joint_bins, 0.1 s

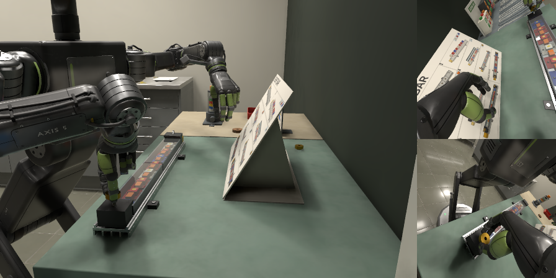R joints 70 57 -68 114 119 -94 -80, 314 -197 86, 0 -1 -100, -76 65 -1, 20, tips 15 28 124, 24 63 125, 6 65 125, -10 43 56, -22 42 51. L joints 85 98 -75 135 99 -60 -3, 328 295 145, 0 0 -100, -76 65 0, 39, tips 15 -19 125, 24 -74 126, 6 -74 125, -10 -40 67, -21 -39 60. Torso joints 379. Base. Camera 756 -659 368, -43 86 -28, 90 44 0

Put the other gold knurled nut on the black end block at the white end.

128 128 128 128 128 128 128 16 128 128 128 128 128 128 128 128 128 128 128 128 128 128 128 128 128 128 128 128 128 128 104 128 128 128 128 128 128 128 128 128 128 128 128 128 128 128 128 128 128 128
